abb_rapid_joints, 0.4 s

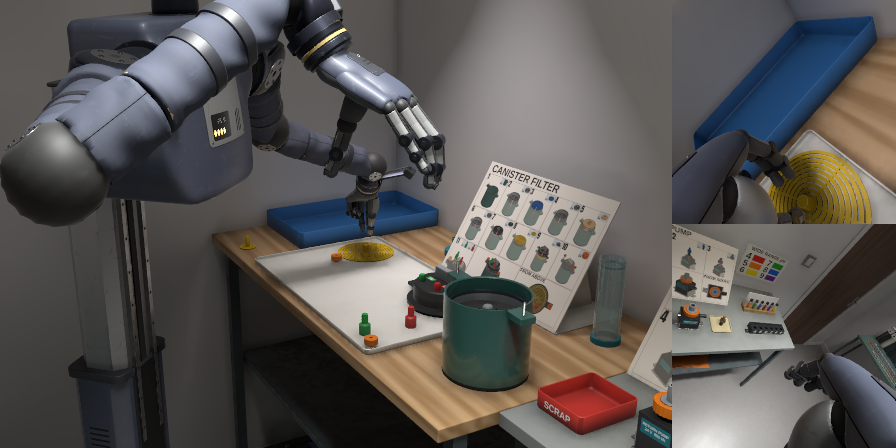R joints 75 68 -43 129 -105 99 -127, 448 -277 1362, 0 0 -100, 100 0 0, 96, tips 15 -12 123, 21 106 124, 4 106 125, -13 107 122, -28 104 102. L joints -29 51 30 56 24 -62 89, 128 810 921, 0 -1 -100, 49 -87 1, 28, tips 15 -25 124, 24 -68 125, 6 -69 125, -10 -40 66, -21 -40 60. Torso joints 924. Base. Camera 667 -1116 1578, -29 91 -31, 95 31 -1
T_ROB_R: MoveAbsJ [74.7,67.8,-42.9,129.2,-105.5,98.6,-127.5], vmax, fine, tool0;
T_ROB_R: g_MoveTo 96.0;
T_ROB_R: Set_thumb [14.9,-12.0,123.1];
T_ROB_R: Set_index [21.1,105.6,124.2];
T_ROB_R: Set_middle [3.9,106.3,125.3];
T_ROB_R: Set_ring [-12.5,106.7,121.6];
T_ROB_R: Set_little [-28.1,104.4,102.2];
T_ROB_L: MoveAbsJ [-28.8,51.1,29.7,56.3,23.6,-61.6,88.7], vmax, fine, tool0;
T_ROB_L: g_MoveTo 28.4;
T_ROB_L: Set_thumb [14.9,-25.2,124.4];
T_ROB_L: Set_index [23.6,-68.5,125.1];
T_ROB_L: Set_middle [6.4,-68.7,125.3];
T_ROB_L: Set_ring [-9.8,-40.5,66.1];
T_ROB_L: Set_little [-21.5,-39.6,59.7];
Set_torso [923.8];
Set_base [0.0,0.0,0.0];

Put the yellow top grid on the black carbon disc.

T_ROB_R: MoveAbsJ [74.7,67.7,-42.9,129.2,-105.5,98.7,-127.4], vmax, fine, tool0;
T_ROB_L: MoveAbsJ [-27.6,51.3,28.7,54.6,23.0,-60.9,88.8], vmax, fine, tool0;
T_ROB_L: g_MoveTo 28.6;
T_ROB_L: Set_thumb [14.9,-25.4,124.9];
T_ROB_L: Set_index [23.6,-68.0,125.1];
T_ROB_L: Set_middle [6.4,-68.3,126.0];
T_ROB_L: Set_ring [-9.9,-40.5,66.2];
T_ROB_L: Set_little [-21.1,-39.2,59.1];
